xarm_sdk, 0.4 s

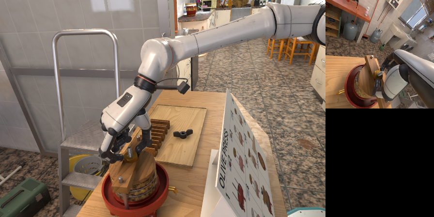R 780 401 159, 2 3 -100, 51 86 3, 20, tips 25 39 155, 24 97 156, 9 64 90, -14 60 79, -31 60 72. Base. Camera 481 781 555, 39 -79 -47, -91 -40 -7
arm.set_servo_cartesian([779.8, 400.9, 159.3, 178.0, 0.5, 149.4])
arm.set_gripper_position(125)
arm.move_thumb(24.8, 39.1, 154.6)
arm.move_index(24.3, 96.9, 156.2)
arm.move_middle(9.1, 64.0, 89.9)
arm.move_ring(-14.0, 59.6, 79.4)
arm.move_little(-31.2, 59.5, 71.8)
base.move(0.0, 0.0, 0.0)

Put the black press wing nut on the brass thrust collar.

arm.set_servo_cartesian([779.3, 401.3, 212.2, 178.1, 0.5, 149.4])
arm.set_gripper_position(179)
arm.move_thumb(23.9, 32.4, 154.6)
arm.move_index(23.3, 101.5, 156.7)
arm.move_middle(9.1, 62.8, 100.0)
arm.move_ring(-14.0, 57.5, 89.8)
arm.move_little(-30.9, 56.4, 78.5)
base.move(0.0, 0.1, 0.0)
